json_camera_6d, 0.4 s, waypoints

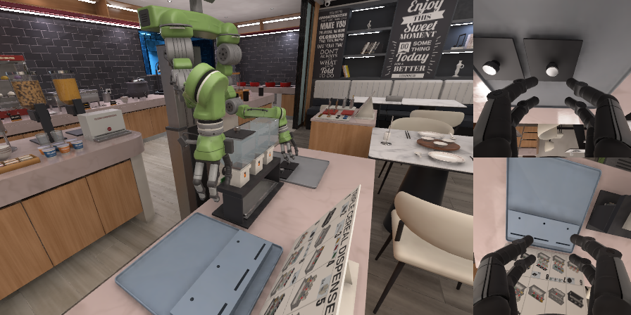R -55 80 554, 3 92 39, 31 -38 87, 58, tips 19 -37 146, 18 37 147, -18 37 146, -18 -37 147. L 318 -10 1224, 36 92 17, 53 -35 77, 44, tips 18 30 146, 18 -30 147, -18 -30 146, -18 30 147. Base. Camera 559, -3 -92 -39
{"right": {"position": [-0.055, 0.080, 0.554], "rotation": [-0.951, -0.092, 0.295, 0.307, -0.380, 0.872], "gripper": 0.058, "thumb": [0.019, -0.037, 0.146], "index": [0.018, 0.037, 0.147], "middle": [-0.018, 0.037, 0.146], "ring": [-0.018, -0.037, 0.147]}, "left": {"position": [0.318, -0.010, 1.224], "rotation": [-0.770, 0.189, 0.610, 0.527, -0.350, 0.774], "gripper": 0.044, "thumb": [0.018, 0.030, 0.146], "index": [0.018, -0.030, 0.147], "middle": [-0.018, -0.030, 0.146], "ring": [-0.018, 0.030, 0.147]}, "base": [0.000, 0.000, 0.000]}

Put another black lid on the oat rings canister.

{"right": {"position": [-0.055, 0.080, 0.554], "rotation": [-0.951, -0.093, 0.295, 0.307, -0.379, 0.873], "gripper": 0.059, "thumb": [0.019, -0.037, 0.146], "index": [0.018, 0.038, 0.146], "middle": [-0.018, 0.036, 0.146], "ring": [-0.018, -0.037, 0.147]}, "left": {"position": [0.318, 0.019, 1.237], "rotation": [-0.774, 0.186, 0.605, 0.519, -0.360, 0.775], "gripper": 0.016, "thumb": [0.018, 0.018, 0.145], "index": [0.018, -0.016, 0.145], "middle": [-0.018, -0.017, 0.145], "ring": [-0.018, 0.016, 0.145]}, "base": [0.000, 0.001, 0.000]}
